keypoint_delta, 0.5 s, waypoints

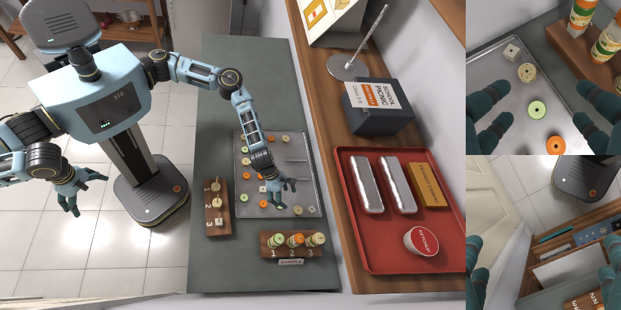R -399 754 262, 0 100 0, 41 0 91, 112, tips 19 -66 131, 19 66 131, -19 66 131, -19 -66 131. L 279 882 312, 54 77 -34, -54 1 -84, 62, tips 19 39 131, 19 -39 131, -19 -39 131, -19 39 131. Base. Camera 1027, 7 87 48, 100 -8 0

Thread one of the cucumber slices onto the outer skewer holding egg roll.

R500500500500500500500500500i500500500m500500500r500500500 L530587513468498482499499469t500500500i500500500m500500500r500500500 B500500500
